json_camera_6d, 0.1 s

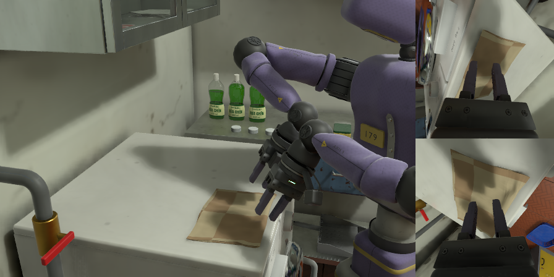R 120 95 974, -46 80 38, 89 42 21, 23. L 119 145 847, -48 84 27, -88 -42 -23, 22. Camera 1358, -2 -93 -37
{"right": {"position": [0.120, 0.095, 0.974], "rotation": [-0.008, -0.433, 0.902, 0.886, 0.415, 0.207], "gripper": 0.023}, "left": {"position": [0.119, 0.145, 0.847], "rotation": [0.084, 0.345, -0.935, -0.876, -0.422, -0.234], "gripper": 0.022}}

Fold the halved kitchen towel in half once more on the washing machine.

{"right": {"position": [0.103, 0.096, 0.969], "rotation": [-0.159, -0.396, 0.905, 0.897, 0.326, 0.300], "gripper": 0.028}, "left": {"position": [0.117, 0.140, 0.854], "rotation": [0.206, 0.385, -0.900, -0.885, -0.320, -0.339], "gripper": 0.026}}
